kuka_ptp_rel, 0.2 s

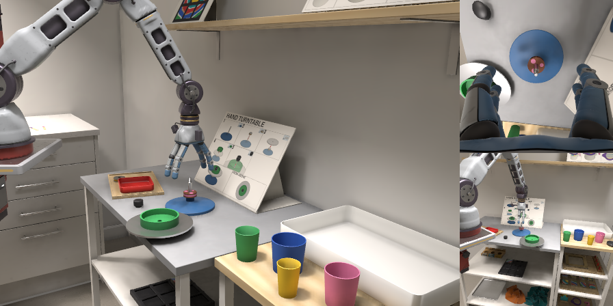R joints -12 44 106 -1 30 -29, 723 111 129, 0 -1 -100, 75 66 -1, 126, tips 19 -74 147, 18 74 147, -18 74 146, -18 -74 147. Torso joints 551. Base. Camera 779 -1285 523, 5 97 -24, 100 -5 1

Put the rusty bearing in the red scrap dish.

PTP_REL {A1 -0.04, A2 1.78, A3 -0.04, A4 -0.01, A5 -1.75, A6 0.06}
GRIP(123.8)
SET_thumb({thumb_x -1.0, thumb_y 6.0, thumb_z 0.0})
SET_index({index_x 0.0, index_y -4.3, index_z -0.2})
SET_middle({middle_x 0.0, middle_y -6.0, middle_z 0.0})
SET_ring({ring_x 0.0, ring_y 4.9, ring_z -0.8})
